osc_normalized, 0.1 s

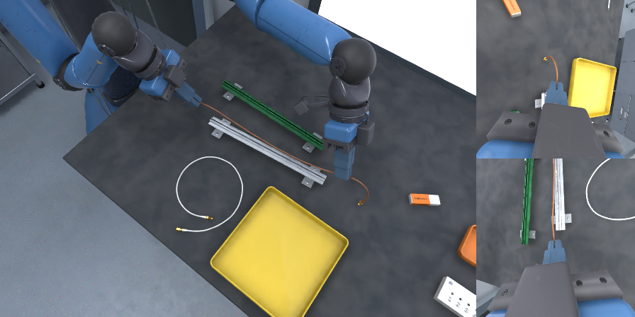R 477 -40 73, 39 37 -84, 37 -90 -22, 1. L 827 57 85, 45 -30 -84, 8 -93 37, 1. Camera 873 -288 705, -31 31 -90, 70 72 1

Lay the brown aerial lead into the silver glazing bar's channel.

[-0.012, -0.005, 0.002, 0.000, 0.000, 0.000, 1.00, 0.000, 0.000, 0.000, 0.000, 0.000, 0.000, 1.00]
